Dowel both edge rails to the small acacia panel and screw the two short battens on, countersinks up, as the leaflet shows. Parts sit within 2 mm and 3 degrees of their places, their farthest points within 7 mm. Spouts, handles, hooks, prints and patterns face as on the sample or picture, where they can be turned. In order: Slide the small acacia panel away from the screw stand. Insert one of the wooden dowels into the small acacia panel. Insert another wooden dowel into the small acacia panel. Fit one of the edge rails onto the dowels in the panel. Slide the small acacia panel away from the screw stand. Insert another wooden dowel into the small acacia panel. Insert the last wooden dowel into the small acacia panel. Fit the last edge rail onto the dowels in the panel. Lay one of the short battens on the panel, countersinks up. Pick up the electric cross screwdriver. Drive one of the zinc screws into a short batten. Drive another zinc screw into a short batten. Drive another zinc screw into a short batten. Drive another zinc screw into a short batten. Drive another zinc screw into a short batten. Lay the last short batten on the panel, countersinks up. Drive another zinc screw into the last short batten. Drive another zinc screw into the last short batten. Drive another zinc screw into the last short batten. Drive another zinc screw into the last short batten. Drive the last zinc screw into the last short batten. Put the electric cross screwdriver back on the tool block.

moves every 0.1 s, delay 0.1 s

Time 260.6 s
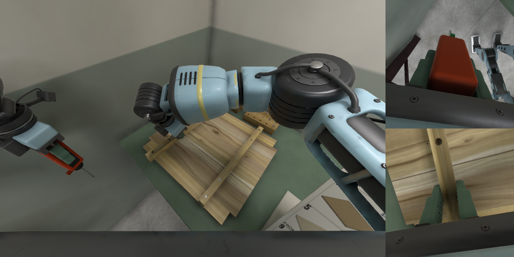C550 R488609334525593526572500431021e547536301 L413586299500600500594500465042e358536245 E500550

R499518501
hold
hold
R501499500501500500500
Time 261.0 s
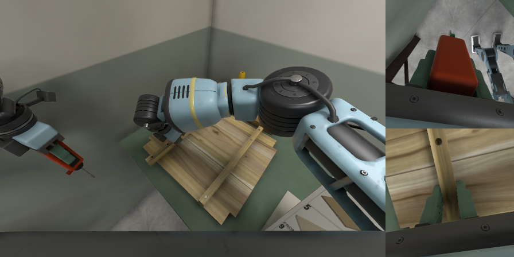C550 R486615334525593527573500432021e543541300 L413586299500600500594500465042e357536245 E500550

hold
hold
R502505511500501500500
R503510521
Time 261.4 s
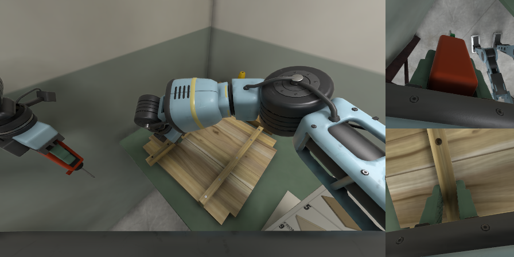C550 R487615335525593527573500432021e544541301 L413586299500600500594500465042e357536245 E500550

R503513524500501499500
R503511522501501499500
R502508513
R501504505
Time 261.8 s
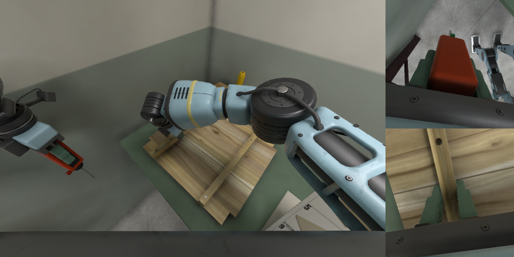C550 R488621344526593527572500431021e541545300 L413586299500600500594500465042e358536245 E500550

R500504501
R500504500
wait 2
R501501499500501500500
R501500498500502500500
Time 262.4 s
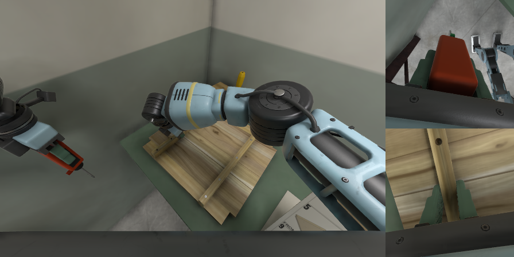C550 R488622345526593527572500431021e540547300 L413586299500600500594500465042e357536245 E500550

R501500499
hold
hold
R501500500500500500520
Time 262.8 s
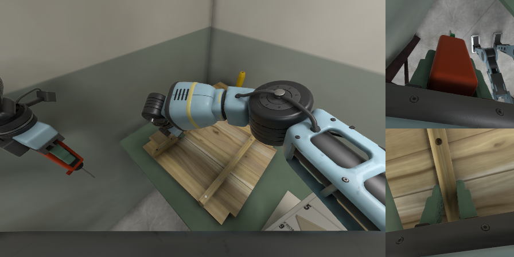C550 R488622345526593526571500430021e540547300 L413586299500600500594500465042e357536245 E500550

hold
R500500500
hold
hold
hold
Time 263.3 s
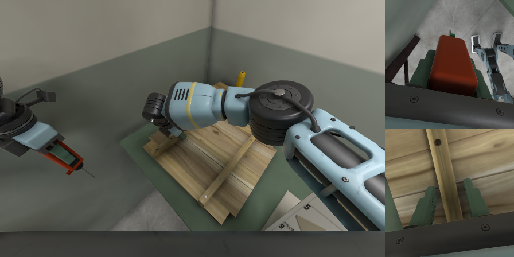C550 R488622345526593526571500430041e540547300 L413586299500600500594500465042e357536245 E500550

hold
R500500500500500500460
hold
hold
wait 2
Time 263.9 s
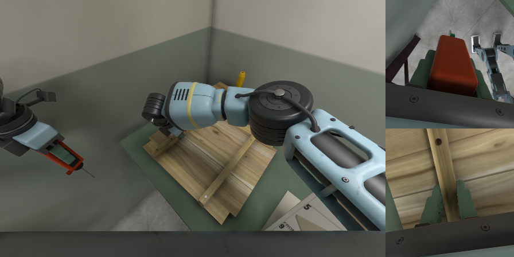C550 R488622345526593526571500430020e540547299 L413586299500600500594500465042e357536245 E500550

hold
hold
hold
R500500498500499500500
R500500497500497500500
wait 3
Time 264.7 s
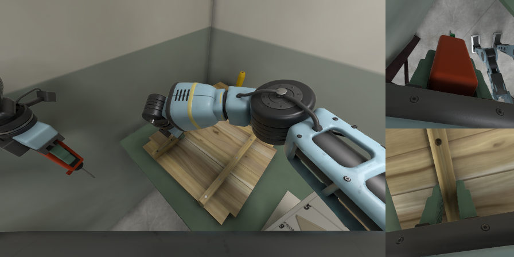C550 R488622344526593527573500432020e541546300 L413586299500600500594500465042e357536245 E500550

hold
R500500500500501500500
hold
hold
R500500500500500500520
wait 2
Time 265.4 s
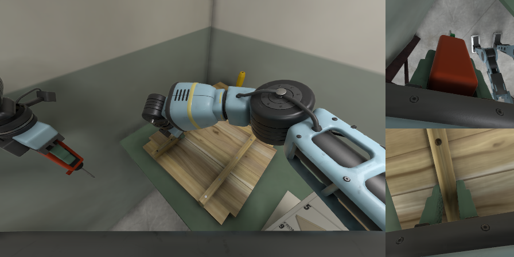C550 R488622344526593527572500431027e541546300 L413586299500600500594500465042e357536245 E500550

hold
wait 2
R500500500500500500460
hold
hold
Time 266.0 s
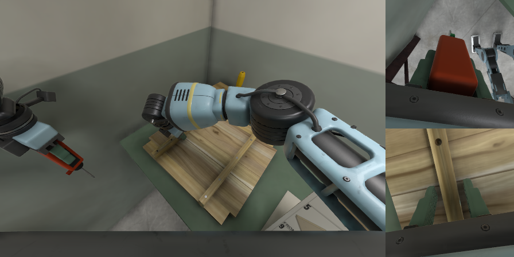C550 R488622344526593527572500431033e541546300 L413586299500600500594500465042e357536245 E500550

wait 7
R500500500500499500500
hold
hold
hold
hold
hold
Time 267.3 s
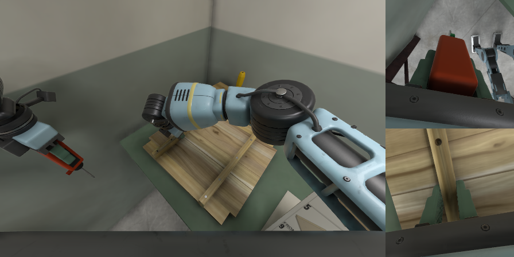C550 R488622344526593527573500432020e541546300 L413586299500600500594500465042e357536245 E500550

R501500500500499500520
hold
R500500500
hold
hold
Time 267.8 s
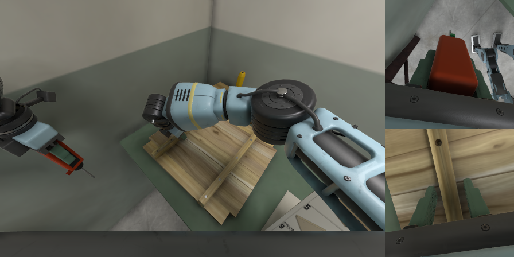C550 R488622344526593527573500432040e541546300 L413586299500600500594500465042e357536245 E500550

hold
R500488500 L515493512e508491519
R501475499 L530487524e516484538
R508467500499498500500 L538484531e524480547
R516466499497494500500 L540484532
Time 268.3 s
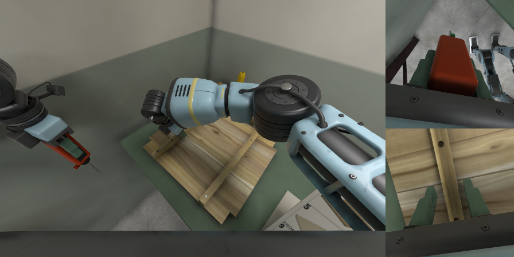C550 R488617344525593528574500432040e542543300 L419584304500600500594500465042e361532254 E500550

R527467499495489500500 L540482533
R537473497493486500500 L540483532
R542475497492484500500 L541483533
R543476497492483500500 L541483533e539485535
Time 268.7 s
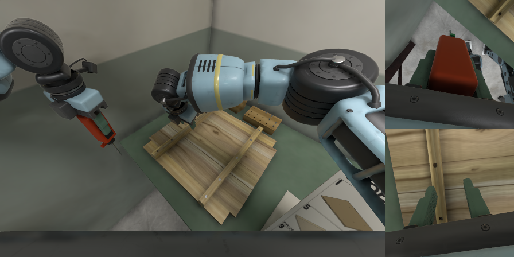C550 R500603343521595524583496444040e558534302 L437577318500600499594500465042e374526273 E500550

R542476497492483500500 L540483533e542484532
R542476497492483500500 L539483532
R542476497492483501500 L536484529501500500500
R542477497493483501500 L530487524
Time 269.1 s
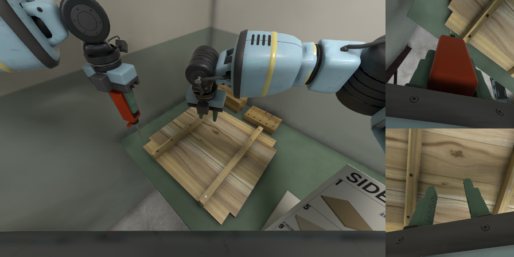C550 R518593342515597518594491468040e579527300 L455570332500600499594500465042e392520287 E500550

R542476497493483501500 L518493513
R542475497494483501500e537490483 L505497504e506500503
R541475497494483502500e535491482 Le499499499
R541476496494483502500
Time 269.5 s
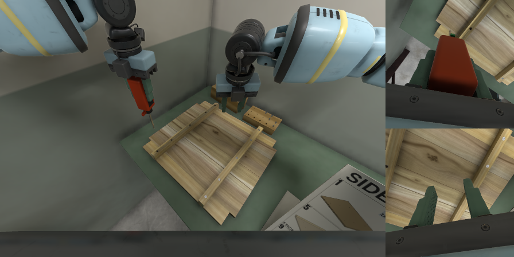C550 R536582340509599511600492495040e597523293 L464566339500600500594500465042e402518292 E500550

R542476497494483502500
R542477497494483502500
R538478497495484503500
R531482497496487502500
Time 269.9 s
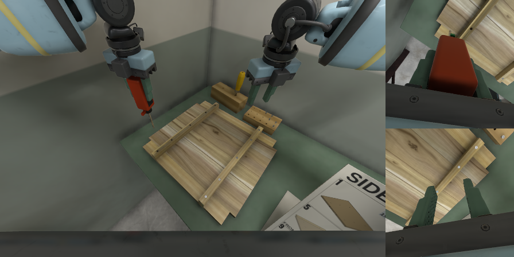C550 R555571339503600504598497521040e610522285 L463566339500600500594500465042e402518292 E500550

R518489498498492501500
hold
R500500500 L500499500
hold
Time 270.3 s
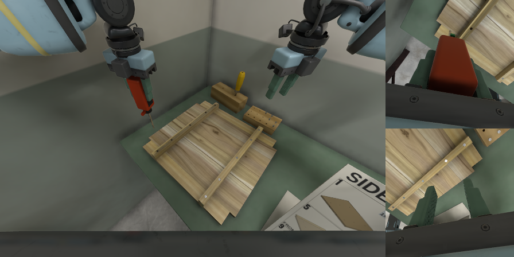C550 R563566338500600500594500534040e615522281 L463566339500600500594500465042e402518292 E500550

hold
hold
B500500497
B500499489
B500497478
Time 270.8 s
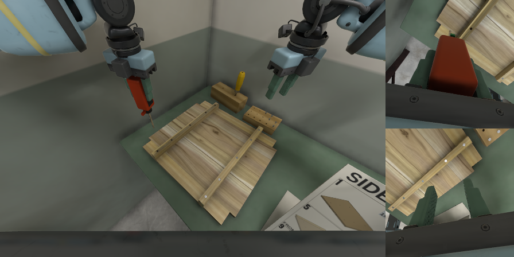C550 R563566338500600500594500534040e615522282 L463566339500600500594500465042e402518292 E500550

B499495467
B499494456
B499493447
R500500500 B499492439
